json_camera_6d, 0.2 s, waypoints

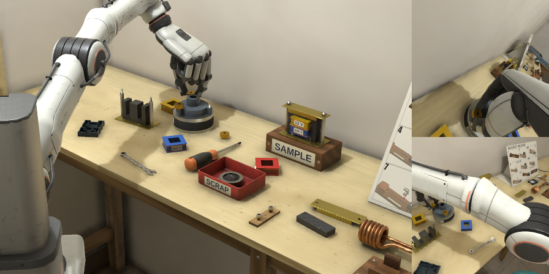R -41 -131 1916, -1 90 44, 92 18 -35, 9, tips 21 45 177, 22 87 177, 10 64 89, -14 60 80, -31 59 72. Base. Camera 799, 1 -90 -43
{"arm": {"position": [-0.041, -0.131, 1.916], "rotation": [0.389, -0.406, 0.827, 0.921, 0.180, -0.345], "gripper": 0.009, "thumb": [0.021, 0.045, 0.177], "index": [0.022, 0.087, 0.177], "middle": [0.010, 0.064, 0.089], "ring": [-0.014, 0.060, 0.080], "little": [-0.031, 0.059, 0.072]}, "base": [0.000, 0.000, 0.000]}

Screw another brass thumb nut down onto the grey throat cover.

{"arm": {"position": [-0.040, -0.131, 1.916], "rotation": [0.365, -0.409, 0.836, 0.931, 0.170, -0.324], "gripper": 0.000, "thumb": [0.022, 0.049, 0.176], "index": [0.023, 0.083, 0.176], "middle": [0.010, 0.064, 0.089], "ring": [-0.014, 0.061, 0.079], "little": [-0.030, 0.059, 0.072]}, "base": [0.000, 0.000, 0.000]}
